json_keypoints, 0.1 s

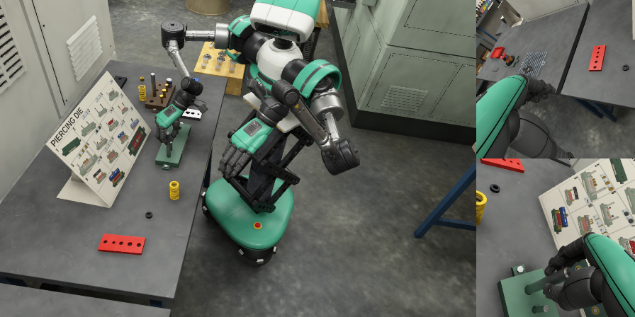R 509 -44 970, 4 0 -100, 100 0 4, 8, tips 16 35 125, 24 58 126, 7 58 125, -10 43 56, -22 42 51. L 500 339 1189, 0 0 -100, -100 0 0, 96, tips 15 12 123, 21 -106 124, 4 -106 125, -13 -107 122, -28 -104 102. Base. Camera 964 806 1849, -50 -51 -70, -78 61 11
{"right": {"points": [504.5, -44.0, 1090.3, 494.8, -43.6, 969.9, 522.9, -43.5, 970.9], "thumb": [15.5, 35.1, 124.6], "index": [24.1, 58.3, 125.5], "middle": [6.8, 58.1, 125.5], "ring": [-10.0, 43.0, 55.6], "little": [-22.0, 42.1, 50.9]}, "left": {"points": [500.0, 339.1, 1308.9, 441.8, 338.5, 1188.9, 557.8, 338.7, 1188.8], "thumb": [15.1, 12.0, 123.1], "index": [21.1, -105.7, 124.2], "middle": [4.0, -106.2, 125.3], "ring": [-12.5, -106.9, 121.5], "little": [-28.1, -104.4, 102.2]}, "base": [0.0, 0.0, 0.000]}

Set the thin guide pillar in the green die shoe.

{"right": {"points": [504.4, -43.9, 1089.1, 498.9, -43.5, 968.8, 518.9, -43.5, 969.5], "thumb": [16.0, 38.6, 123.6], "index": [23.6, 56.3, 125.0], "middle": [6.8, 56.1, 124.5], "ring": [-10.1, 43.2, 55.4], "little": [-21.3, 41.3, 50.7]}, "left": {"points": [499.7, 339.0, 1309.1, 441.6, 338.4, 1189.1, 557.6, 338.6, 1189.0]}, "base": [0.1, -0.3, 0.000]}
